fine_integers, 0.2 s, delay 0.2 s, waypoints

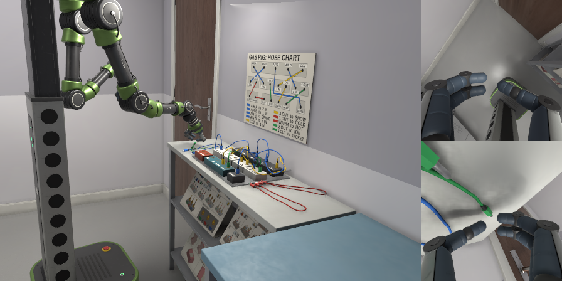R 651 5 877, 34 53 -77, -50 80 33, 16, tips 0 -17 130, 12 16 131, -12 15 130. L 358 341 1058, 11 33 -94, 48 -84 -24, 16, tips 0 17 130, 12 -16 131, -12 -16 130. Base. Camera -301 -1566 1334, 54 80 -24, 83 -55 3
65110,534,87694,-5801,25120,6450,1607,0,-1723,13006,1152,1646,13073,-1151,1543,13005,35810,34109,105787,-27452,-6870,-2661,1607,0,1712,12977,1152,-1601,13067,-1151,-1608,13049,0,0,0

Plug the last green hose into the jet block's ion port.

65460,911,86244,-5101,25014,5636,1525,0,-1744,13017,1151,1617,13059,-1152,1571,13020,35800,34055,105805,-27516,-6873,-2661,1614,0,1760,12995,1151,-1551,13108,-1152,-1534,13088,-21,18,-3
